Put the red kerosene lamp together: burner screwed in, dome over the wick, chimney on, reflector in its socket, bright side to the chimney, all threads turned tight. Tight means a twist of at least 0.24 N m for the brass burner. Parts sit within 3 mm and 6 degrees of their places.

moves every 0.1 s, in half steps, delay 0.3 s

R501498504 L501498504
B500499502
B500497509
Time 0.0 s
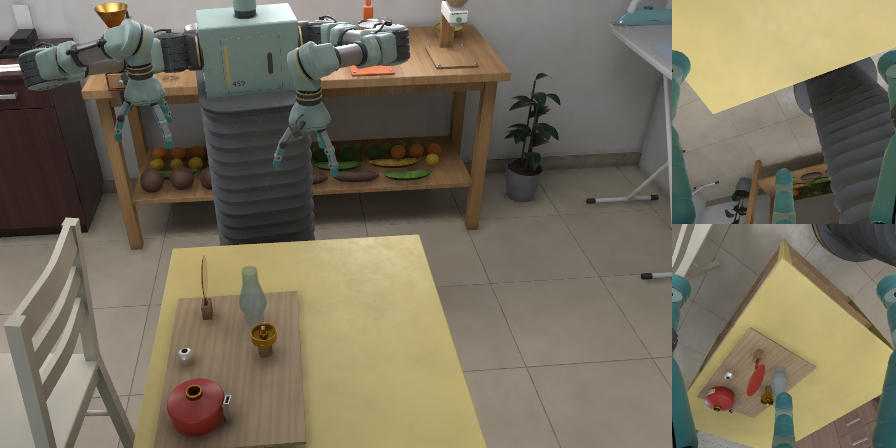C535 R385690619500600500598500522142t500418647i571541647m429541647e320653635 L485696594500600500403500477142t500582647i571459647m429459647e533644646

B500495519
B500492528
B500489537
B501487546
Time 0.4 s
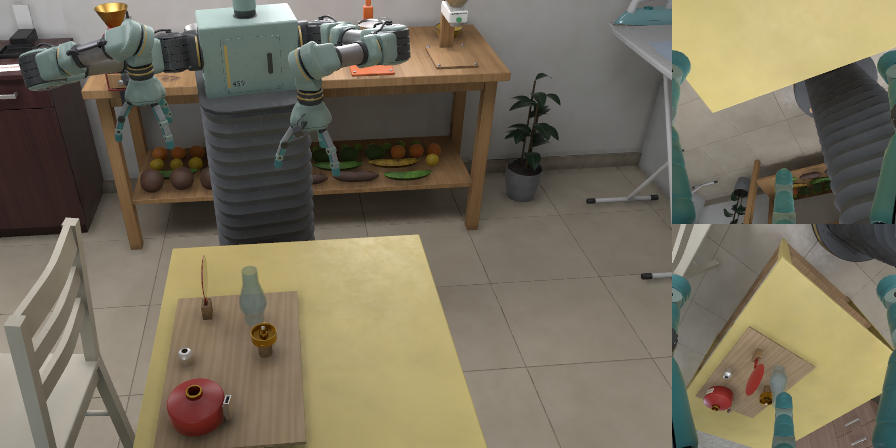C535 R385690618500600500597500524142t500418647i571541647m429541647e320653634 L486696595500600500403500476142t500582647i571459647m429459647e533644646

B501485555
B501482562
B501480568
R501496504 B502479574
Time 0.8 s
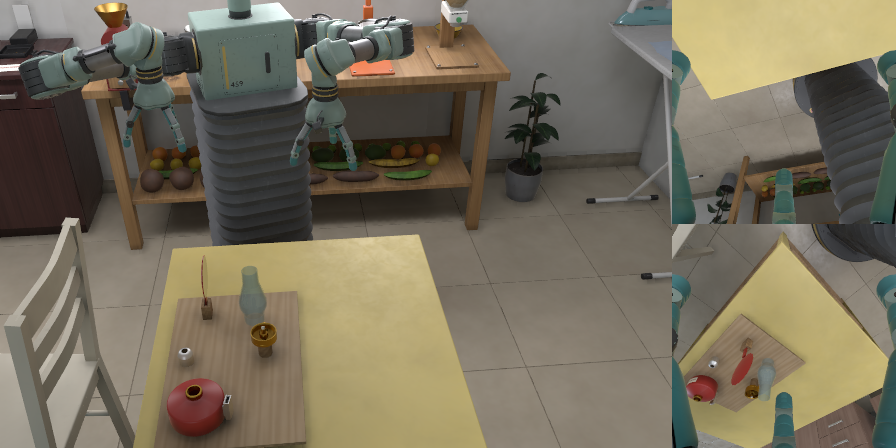C535 R393690612500600500594500534142t500418647i571541647m429541647e326653621 L496695600500600500406500465142t500582647i571459647m429459647e536644656

B502478579
B502477583
B502476585
B502475586
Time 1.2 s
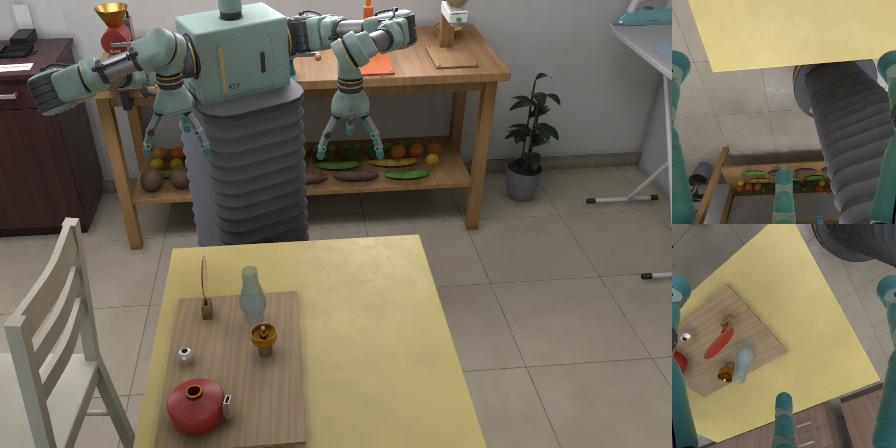C535 R407690603500600500585500552142t500418647i571541647m429541647e339653600 L510695612500600500415500447142t500582647i571459647m429459647e539644673

B502475587
B502475586
B502476585
B502477582
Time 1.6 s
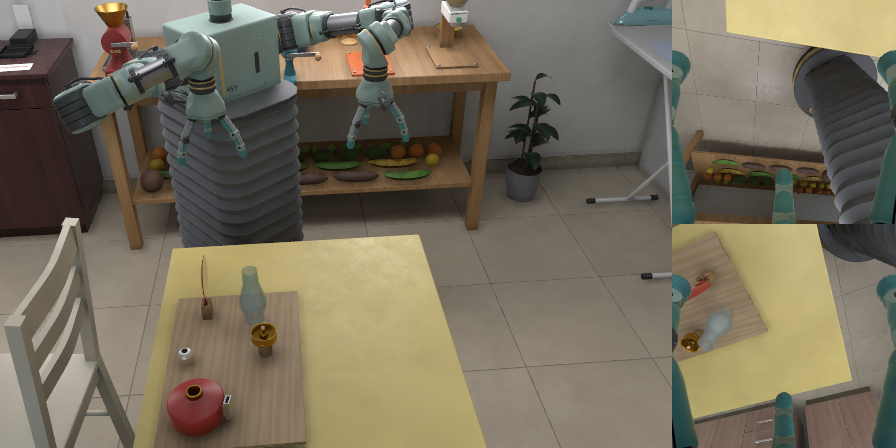C535 R430690596500600500568500573142t500418647i571541647m429541647e368653573 L527696633500600500432500426142t500582647i571459647m429459647e537644702

B502478578
B501479572
B501481567
B501483560
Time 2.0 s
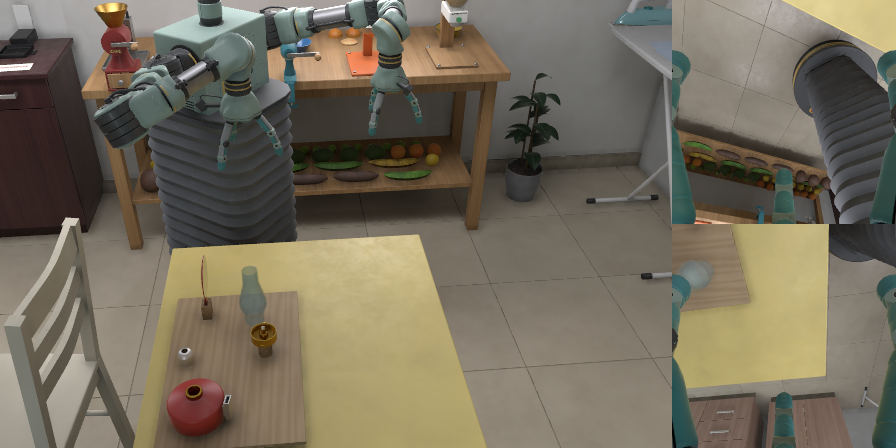C535 R450690595500600500549500587142t500418647i571541647m429541647e396653558 L536696653500600500452500413142t500582647i571459647m429459647e530644723

B501485553
B500488544
B500490535
B500492526
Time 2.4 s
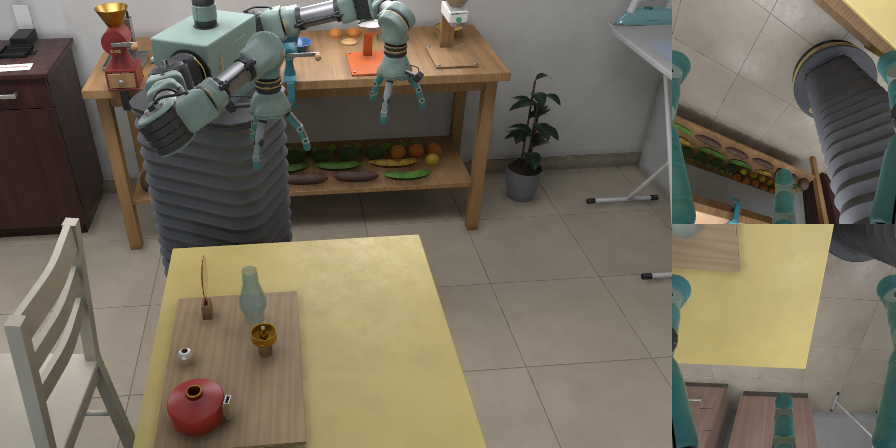C535 R465690598500600500533500594142t500418647i571541647m429541647e418653551 L539696670500600500468500405142t500582647i571459647m429459647e521644738

B501495517
hold
hold
L499498504
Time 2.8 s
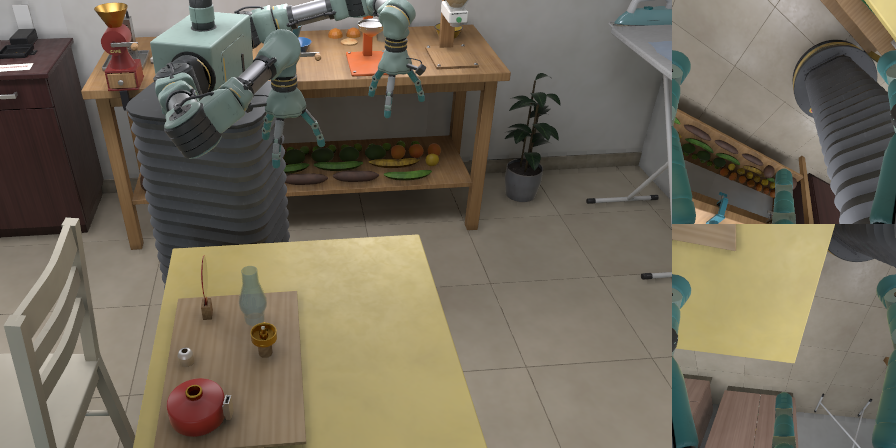C535 R471690600500600500525500597142t500418647i571541647m429541647e427653550 L539696677500600500475500403142t500582647i571459647m429459647e517644743

hold
hold
hold
hold
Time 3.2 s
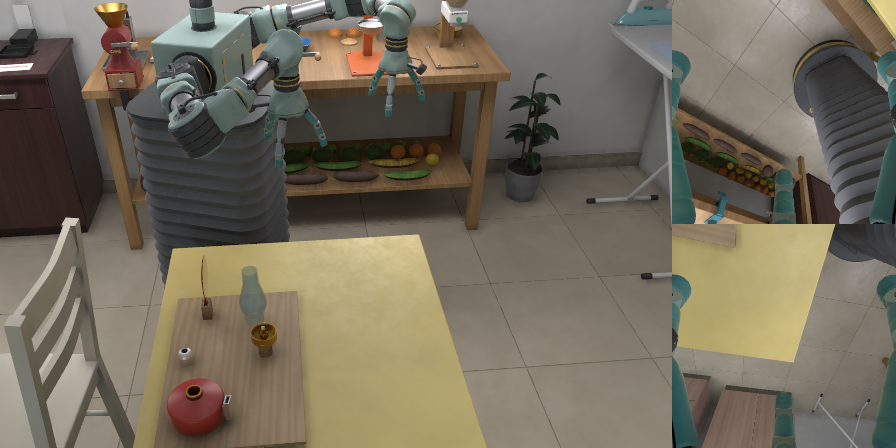C535 R472690600500600500525500597142t500418647i571541647m429541647e429653550 L540696678500600500476500403142t500582647i571459647m429459647e516644744

hold
hold
R492506486498498501500
R481516464498496501500
R470530434496494499500
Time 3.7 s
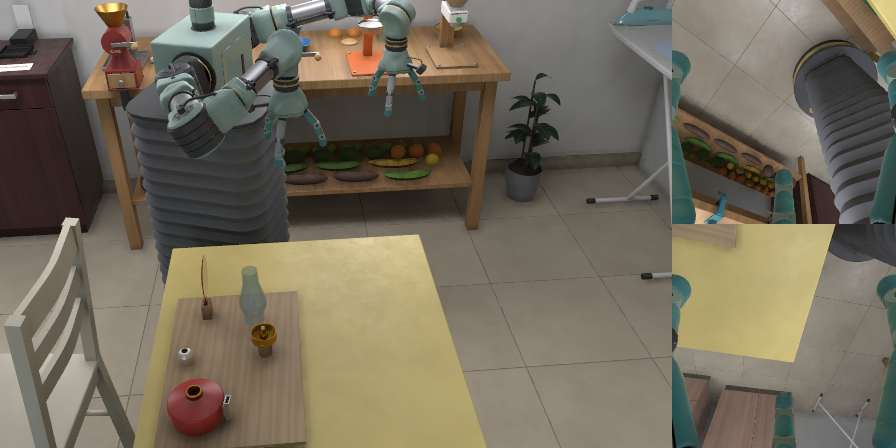C535 R472690600500600500525500597142t500418647i571541647m429541647e429653549 L540696678500600500476500403142t500582647i571459647m429459647e516644744

R462538413496492499500
R456546400494490500500
R454548393494488500500
R454550391494488500500
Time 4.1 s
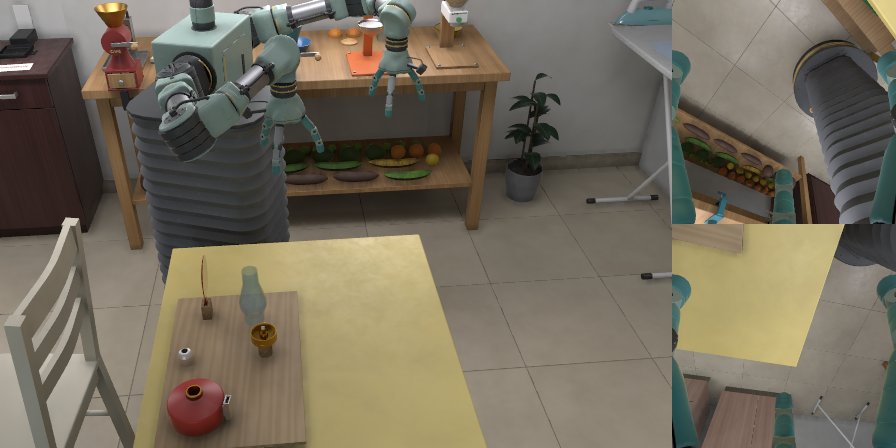C535 R470693594499600499523501597142t500418647i571541647m429541647e422655547 L540696678500600500476500403142t500582647i571459647m429459647e516644744

R454550391492488500500
R454550393492490500500
R454550393492488500500
R454550391492488500500
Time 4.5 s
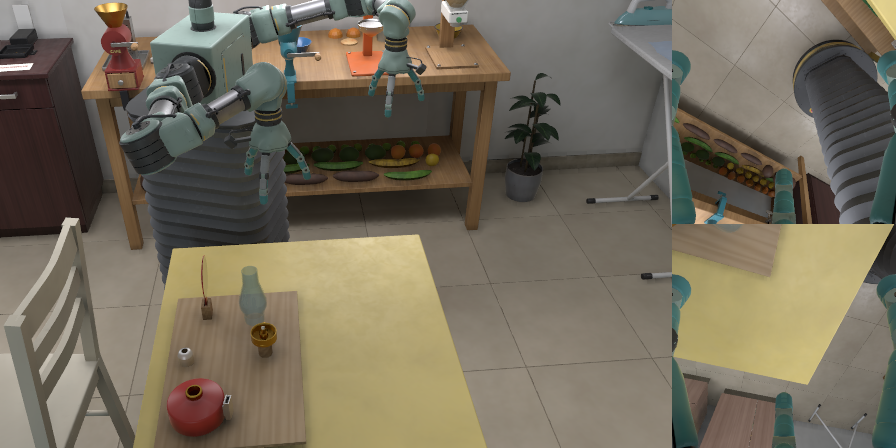C535 R462702575500600496516504599142t500418647i571541647m429541647e402660544 L539695678500600500475500403142t500582647i571459647m429459647e516644744

R453550389492488500500
R453550389492490500500
R454550391492490500500
R454548391492488500500
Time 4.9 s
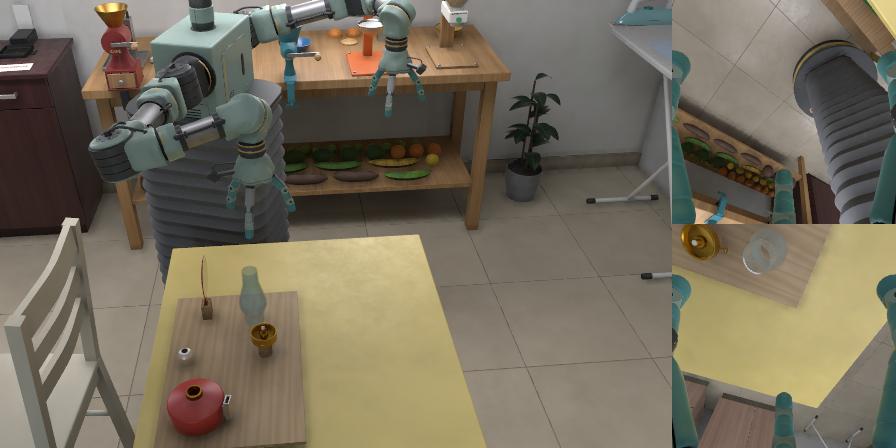C535 R454711555500600492509508599142t500418647i571541647m429541647e386665545 L540696678500600500476500403142t500582647i571459647m429459647e516644744

R454548391492488500500
R454550391492488500500e477510507 Le500500494
R454550391492490500500e487512506
R454550391492490500500
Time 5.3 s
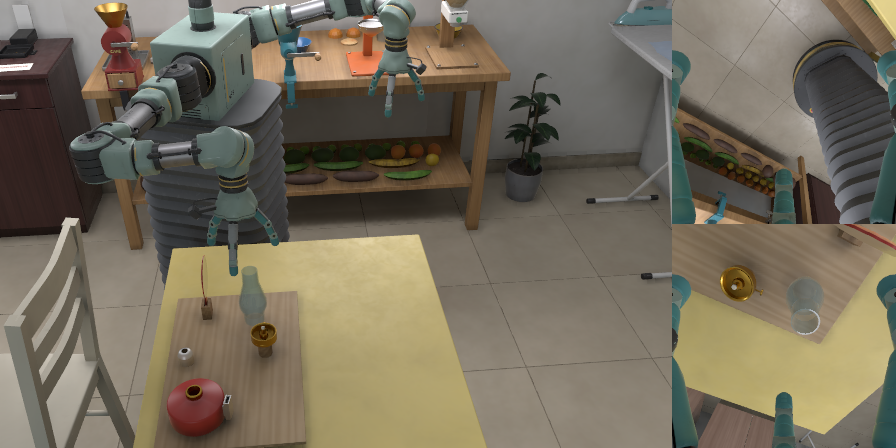C535 R445722531500599488501512599142t500418647i571541647m429541647e374667548 L540696678500600500476500403142t500582647i571459647m429459647e516644744

R454548391492488500500
R456548392492488500500
R456548392492488502500
R456550392492490502500
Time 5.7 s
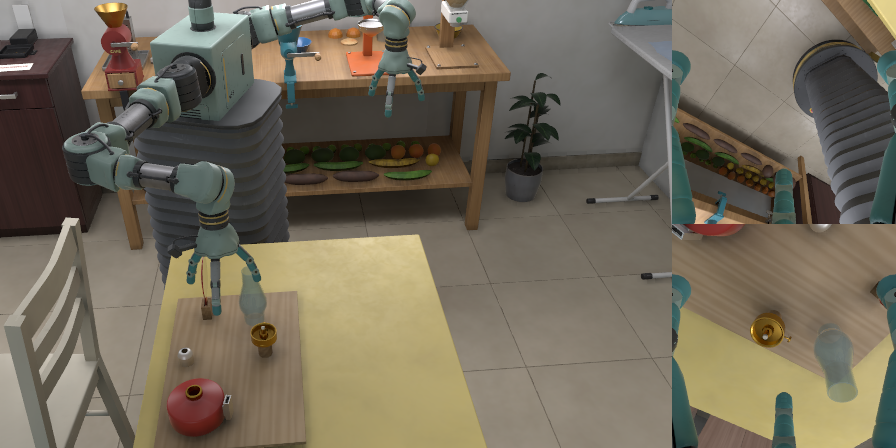C535 R438731514500599485495515599142t500418647i571541647m429541647e372668549 L540696678500600500476500403142t500582647i571459647m429459647e516644744

R456550392492490502500
R460552397492490500500
R462550407492490500500
R471544429494492500500
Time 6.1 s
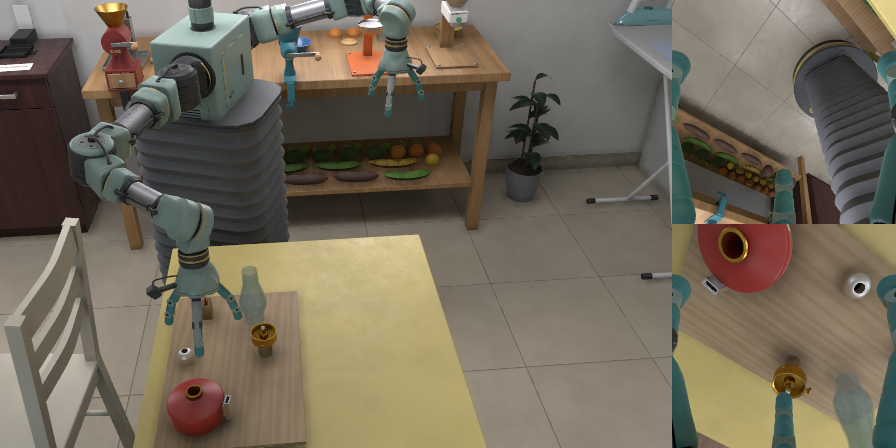C535 R430740493500598481487519597142t500418647i571541647m429541647e375668548 L540696678500600500476500403142t500582647i571459647m429459647e516644744

R482534453494494500500
R492520479
hold
hold
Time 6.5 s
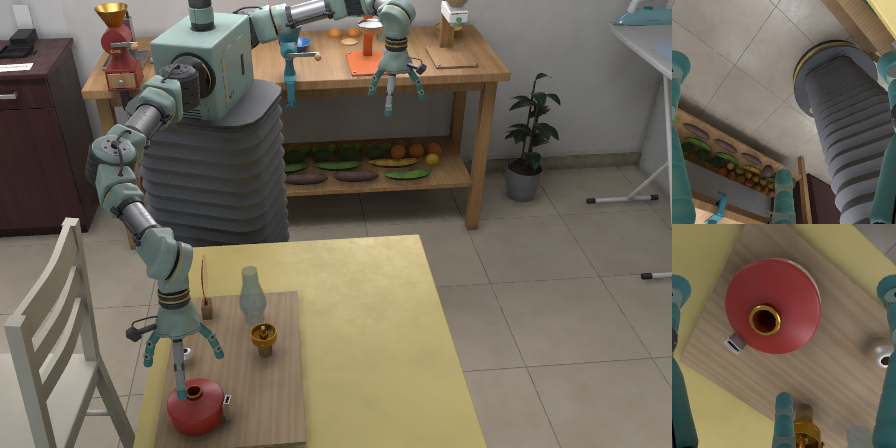C535 R423750476501597478481522596142t500418647i571541647m429541647e385670545 L540696678500600500476500403142t500582647i571459647m429459647e516644744

R499496504500500500500
hold
hold
R511506503500498500500t500504500i497498500m503498500
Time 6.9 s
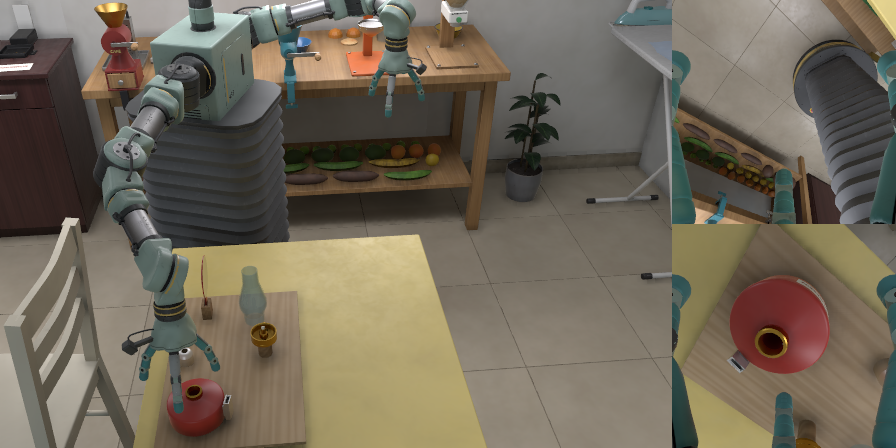C535 R422753473501597476480524595142t500418647i571541647m429541647e388671545 L540696678500600500476500403142t500582647i571459647m429459647e516644744

R524518503t500504501i495497502m505497502
R534536503500496500500t500513504i483490505m517490505
R532548501t500502501i497498501m503498501
R521558502t500510502i487492503m513493503
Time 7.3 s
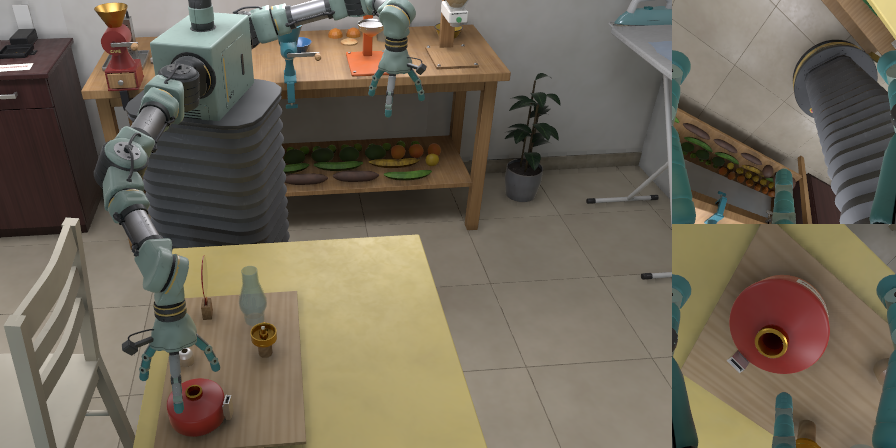C535 R423754472501597476479523595142t500420647i569540647m431540647e391672545 L540696678500600500476500403142t500582647i571459647m429459647e516644744

R507562504t500496497i507504496m493504496
R499554504t500502500i497499500m503498500
R497540505t500494497i509505496m491505496
R499520504
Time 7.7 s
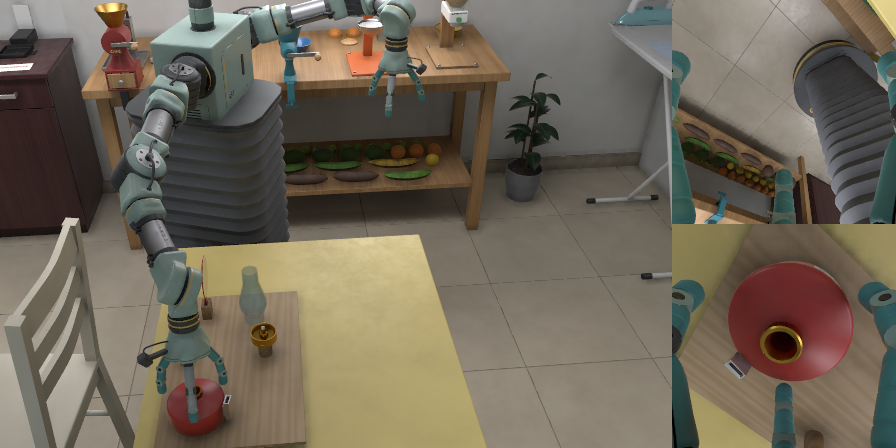C535 R428762472501597477478523595126t500427649i560535650m440535650e398676544 L540696678500600500476500403142t500582647i571459647m429459647e516644744

hold
Rm497502499
Rt500499500i501501500
hold
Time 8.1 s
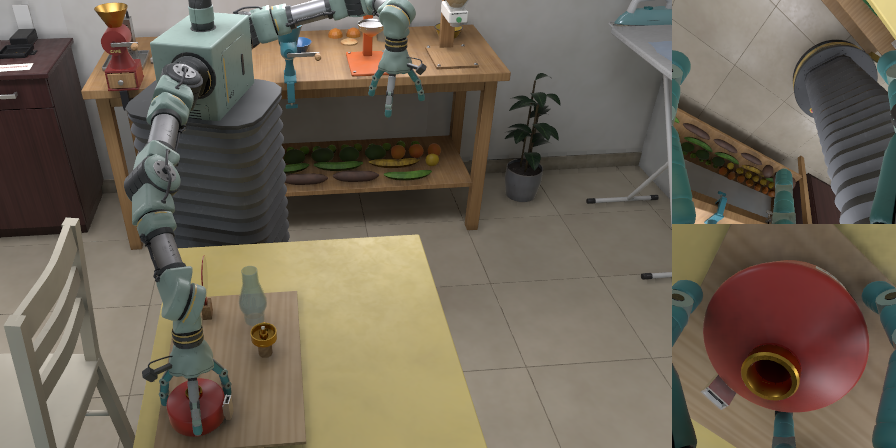C535 R428771472502597476478523595135t500424647i565537647m435537647e403682545 L540696678500600500476500403142t500582647i571459647m429459647e516644744

hold
hold
R497494505
R496490509
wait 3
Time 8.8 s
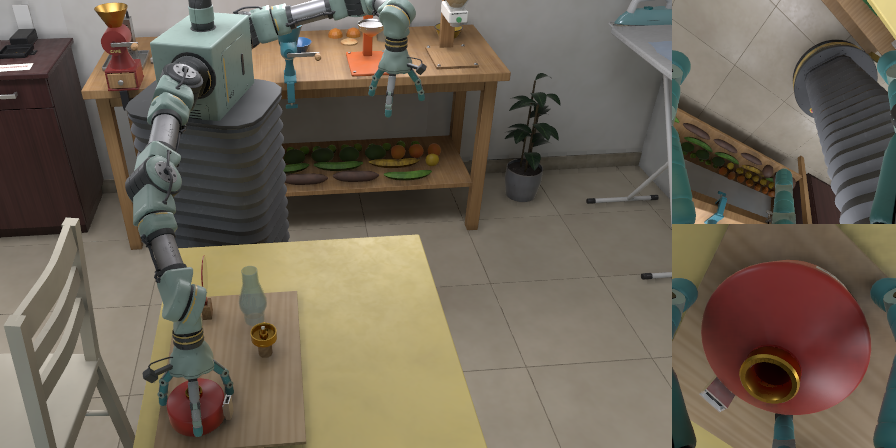C535 R428771472502597476478523595139t500423646i567539647m433539646e403682545 L540696678500600500476500403142t500582647i571459647m429459647e516644744

hold
Rt500507500i495497500m506497500
Rt500513500i490494500m511494500
Rt500512500i490494500m510494500
Rt500508500i490494500m510494500
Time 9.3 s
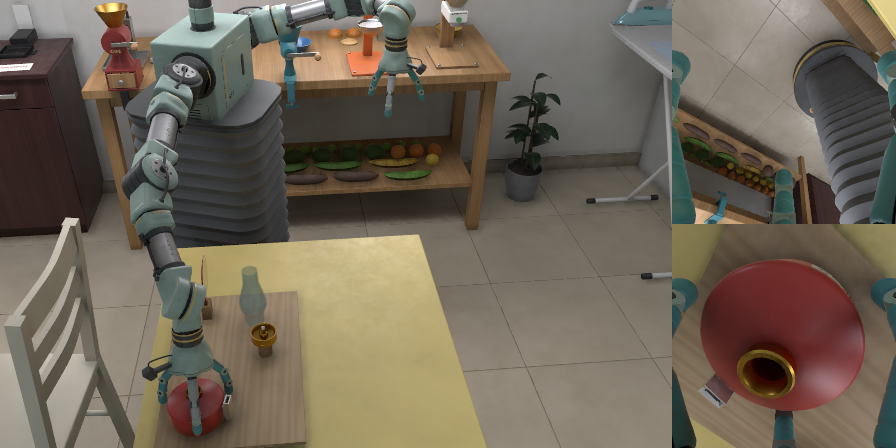C535 R428770473502597476478523595139t500423646i567539647m433539646e402680545 L540696678500600500476500403142t500582647i571459647m429459647e516644744

Rt500498501i496498500m504497500
Rt500492500i496498500m501500500
Rt500498501m504497501
Rt500506501i490494501m511494501
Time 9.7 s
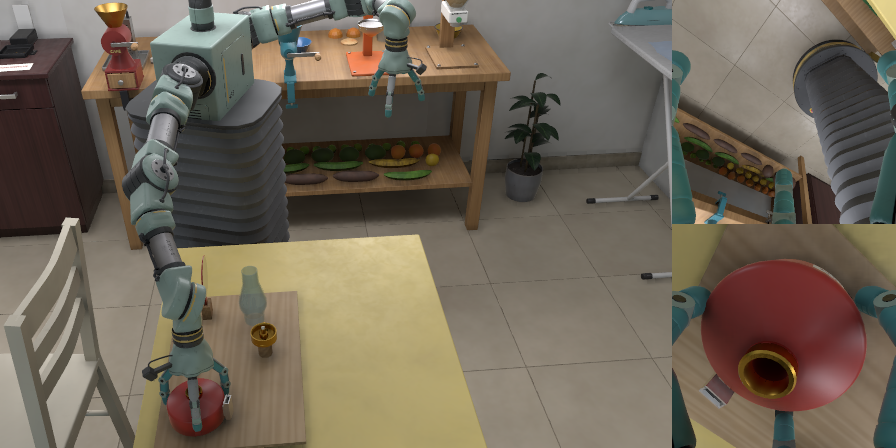C535 R428770473502597476478523595115t500434646i556532647m444533646e402680545 L540696678500600500476500403142t500582647i571459647m429459647e516644744

Rt500513502i484491501m517490501
hold
R497494505499498498500t500509501i484492500m517491500
R496494509500494500500
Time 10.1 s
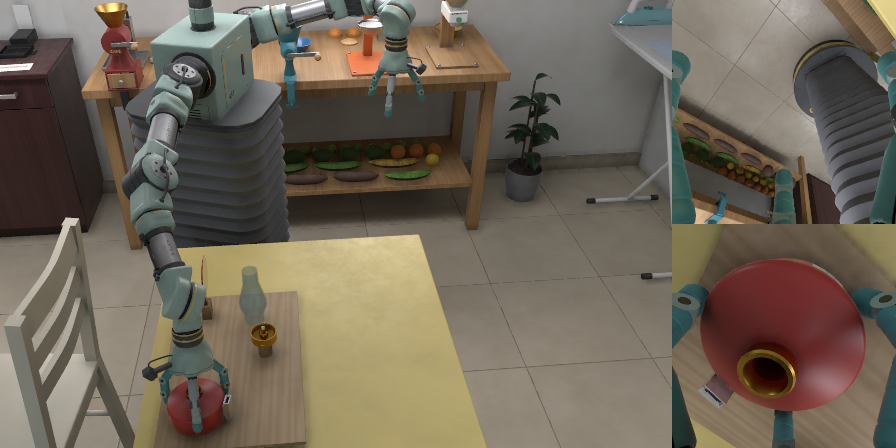C535 R428770473502597476478523595113t500432647i555531647m445531647e402680545 L540696678500600500476500403142t500582647i571459647m429459647e516644744

R496496516500488500500e492488500
R495494524500480500500e480480497
R494494529499474498500
R492494531500472500500
R492494529500470500500
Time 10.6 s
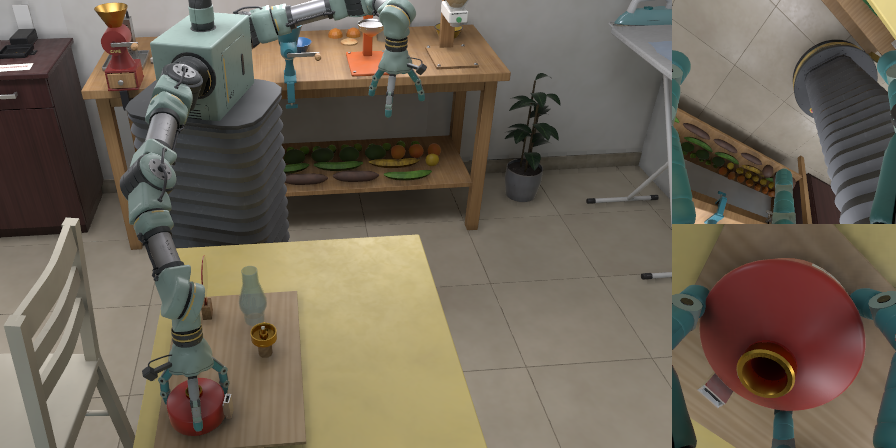C535 R428770474503597477473523594112t500432647i554530647m445530647e399678545 L540696678500600500476500403142t500582647i571459647m429459647e516644744

R492494529500470500500
R491494528499472498500
R493494525499478498500
R496494522499484498500
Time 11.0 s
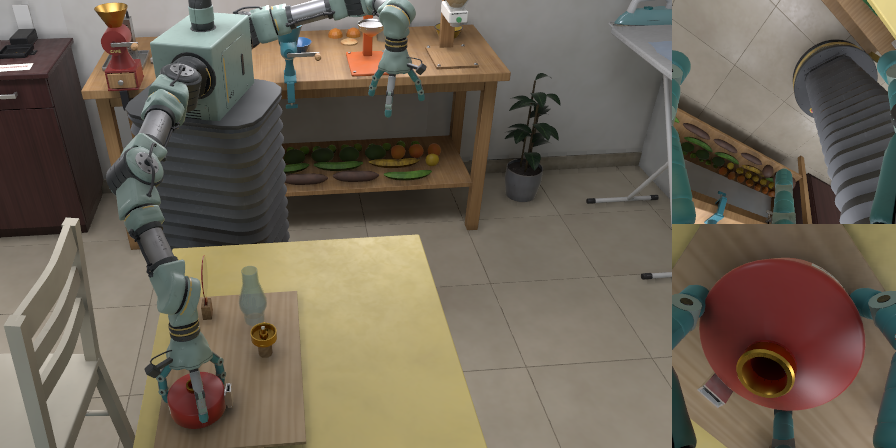C535 R427770479507597478457523587112t500432647i554530647m446530647e392675545 L540696678500600500476500403142t500582647i571459647m429459647e516644744

hold
hold
hold
hold
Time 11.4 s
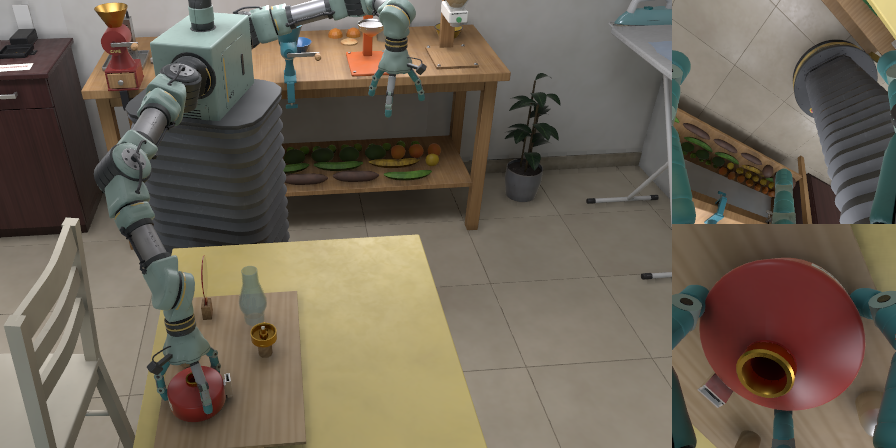C535 R426770482510597479447523581112t500432647i554530647m446530647e388674545 L540696678500600500476500403142t500582647i571459647m429459647e516644744

R497494505498500501500
Rt500506501i489496501m511495501
Rt500501500i498499500m503499500
Rt500499500i501500500m499501500
Rt500498500i502501500m498501500
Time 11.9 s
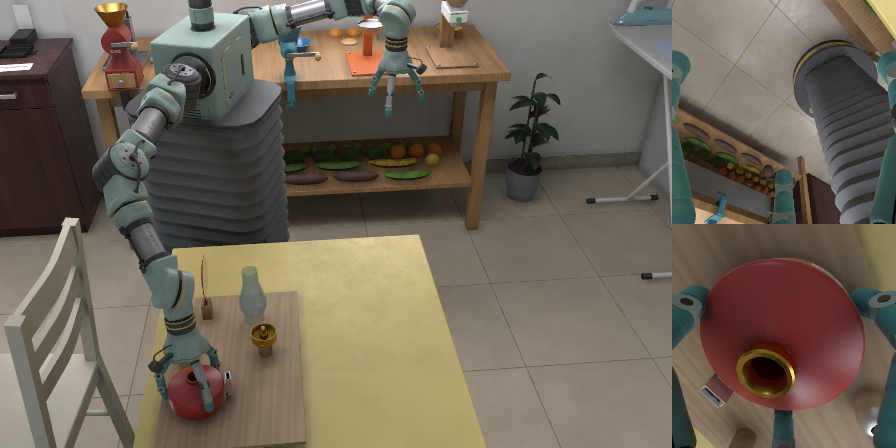C535 R426770483510597479446523581112t500432647i554530647m446531647e388673545 L540696678500600500476500403142t500582647i571459647m429459647e516644744

Rt500497500i503502500m497502500
Rt500495500i506504500m495503500
Rt500495500i507504500m494504500
Rt500498500i505504500
hold
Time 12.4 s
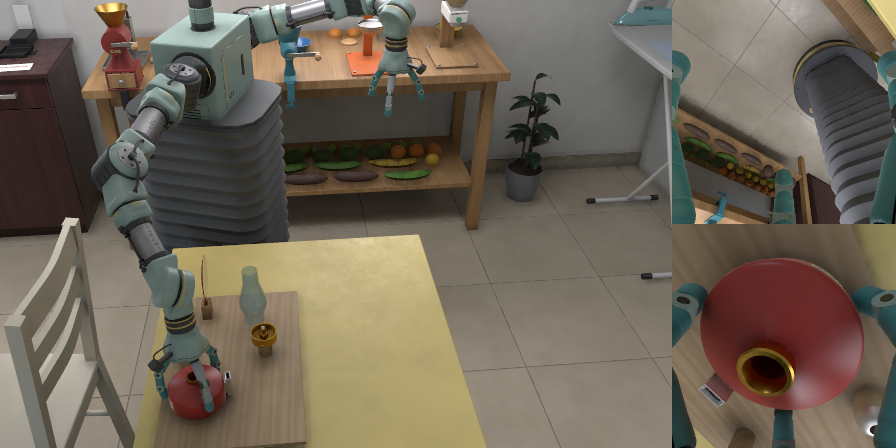C535 R426770483510597478446524580121t500428647i558533647m442533647e387673545 L540696678500600500476500403142t500582647i571459647m429459647e516644744

hold
R499492502t500501500
R499480504
R499462504502500499500
R498440507507498504500
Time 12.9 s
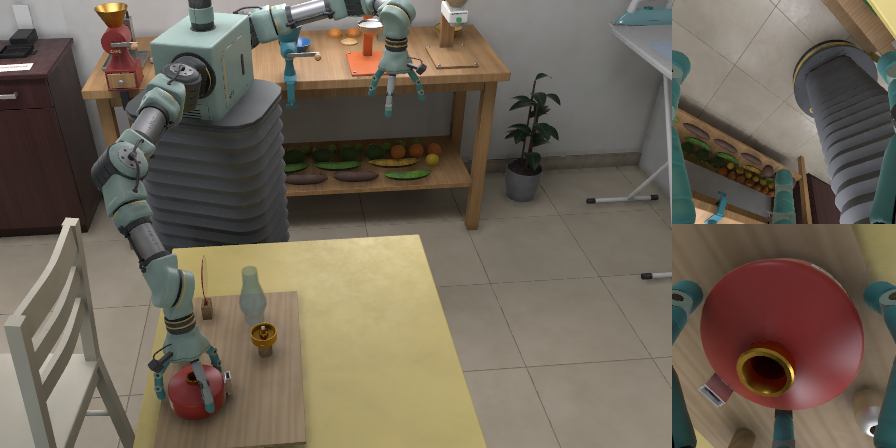C535 R426770483510597478446524580130t500426647i563536647m437536647e387673545 L540696678500600500476500403142t500582647i571459647m429459647e516644744

R498428507512494507500
R499428504517492510500
R499442504517492510500
R501464504
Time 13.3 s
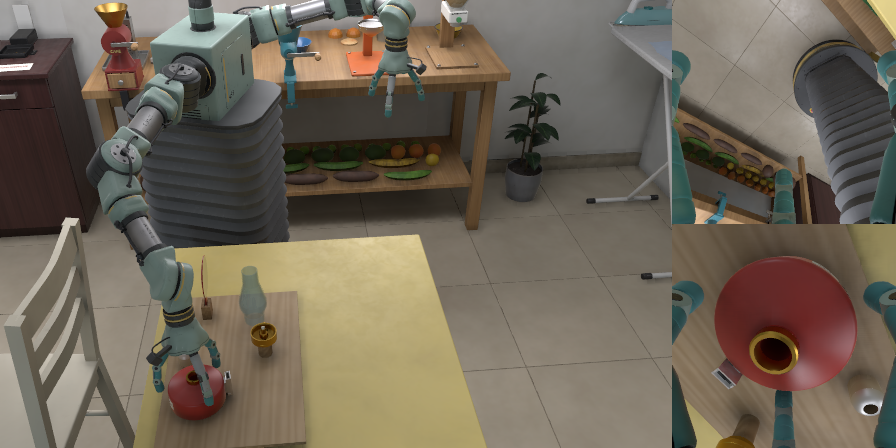C535 R426763483509598481445521581129t500427647i563536647m437536647e385672546 L540696678500600500476500403142t500582647i571459647m429459647e516644744

hold
hold
hold
hold
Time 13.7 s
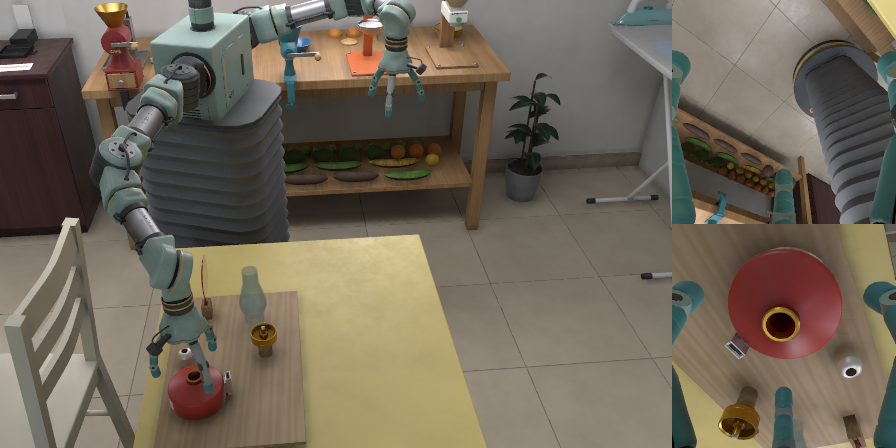C535 R426755484505599490441511580129t500427647i563536647m437536647e386671545 L540696678500600500476500403142t500582647i571459647m429459647e516644744

hold
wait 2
R508494512501488502500t500506500i496497500m505498500
R519488524501474504500t500512500i490494500m510494500
R534482538502454506500t500511499m510494500
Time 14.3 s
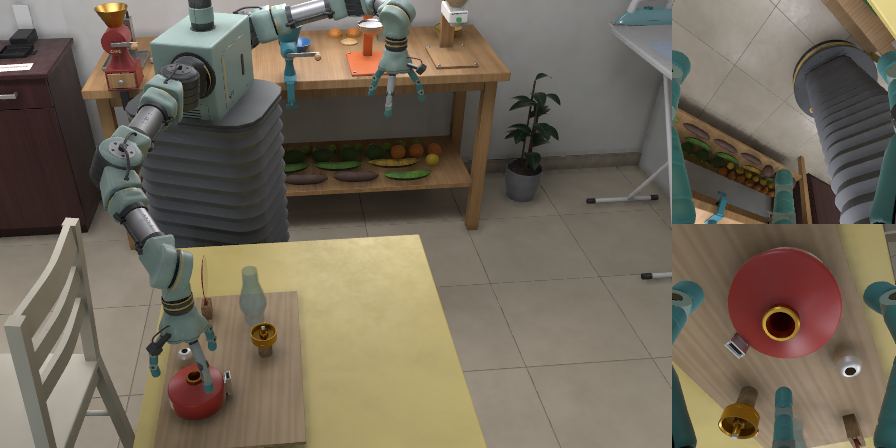C535 R426755484505599490441511580129t500427647i563536647m437536647e386671545 L540696678500600500476500403142t500582647i571459647m429459647e516644744

R543478546500442506500t500508499i490494500m510494500
R549476553502430508500t500504500i490494500m510494500
R554476555502424508500t500504500i491495500m504498500
R556476557502420508500t500505500i496498500m504498500
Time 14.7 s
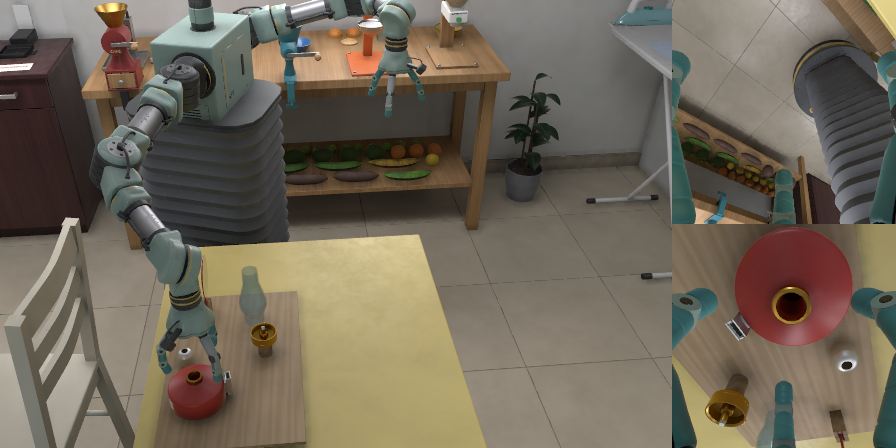C535 R430753488504600491427509568108t500438647i554531647m447531647e386670545 L540696678500600500476500403142t500582647i571459647m429459647e516644744

R556476557502420508500t500508500i497499500m503498500
R557476559504420507500t500499500i495497500m505497500
R559476560504420505500t500508500i483490498m517490498
R560478562504420505500t500502500i500499500m501500500
